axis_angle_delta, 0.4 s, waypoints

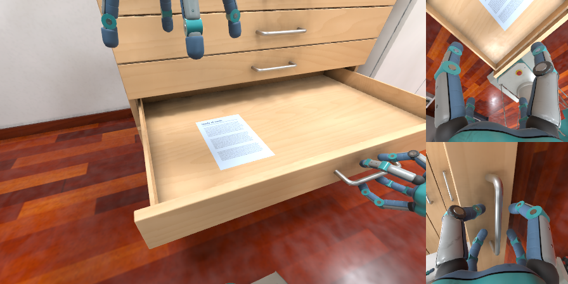R 286 -425 318, 91 0 -42, -30 70 -65, 54, tips 0 -34 123, 34 0 123, 0 34 123, -34 0 123. L 412 -77 567, 0 0 -100, 0 -100 0, 126, tips 0 73 123, 73 0 123, 0 -73 123, -73 0 123. Camera 163 -29 607, 72 -27 -64, -34 -94 0

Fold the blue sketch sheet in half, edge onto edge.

right position: -2.1 0.0 0.7; rotation: 0.61 0.29 -0.74 0.5; gripper: 5.4; thumb: 0.0 0.0 0.0; index: 0.0 0.0 0.0; middle: 0.0 0.0 0.0; ring: 0.0 0.0 0.0
left position: 0.0 0.0 0.0; rotation: 0.15 -0.96 0.24 0.2
